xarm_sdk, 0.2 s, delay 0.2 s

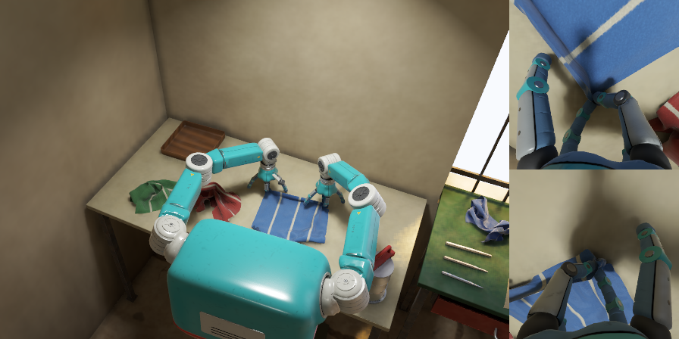R 592 -99 30, 0 -1 -100, -91 -41 0, 0, tips 0 -6 123, 75 0 122, 0 6 124, -76 0 122. L 589 139 27, -1 -1 -100, -98 -21 1, 0, tips 0 7 121, 76 0 122, 0 -4 119, -75 0 122. Base. Camera -667 -269 1460, 66 24 -71, 35 -94 0
right.set_servo_cartesian([592.2, -98.8, 30.4, 179.7, -0.4, -65.8])
right.set_gripper_position(0)
right.move_thumb(0.0, -6.1, 122.7)
right.move_index(75.0, 0.0, 122.0)
right.move_middle(0.0, 6.0, 123.9)
right.move_ring(-75.6, 0.0, 122.0)
left.set_servo_cartesian([588.7, 138.8, 27.0, 179.5, -0.4, -78.0])
left.set_gripper_position(0)
left.move_thumb(0.0, 6.7, 120.5)
left.move_index(75.7, 0.0, 121.8)
left.move_middle(0.0, -4.3, 119.4)
left.move_ring(-75.4, 0.0, 121.9)
base.move(0.0, 0.0, 0.0)

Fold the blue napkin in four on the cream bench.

right.set_servo_cartesian([593.0, -98.7, 30.4, 179.7, -0.5, -65.8])
right.set_gripper_position(39)
right.move_thumb(0.0, -19.2, 121.7)
right.move_index(89.0, 0.0, 113.9)
right.move_middle(0.0, 17.0, 120.9)
right.move_ring(-90.5, 0.0, 113.0)
left.set_servo_cartesian([589.6, 138.5, 26.5, 179.5, -0.5, -78.0])
left.set_gripper_position(77)
left.move_thumb(0.0, 20.7, 121.6)
left.move_index(87.9, 0.0, 114.8)
left.move_middle(0.0, -18.3, 121.4)
left.move_ring(-89.6, 0.0, 113.9)
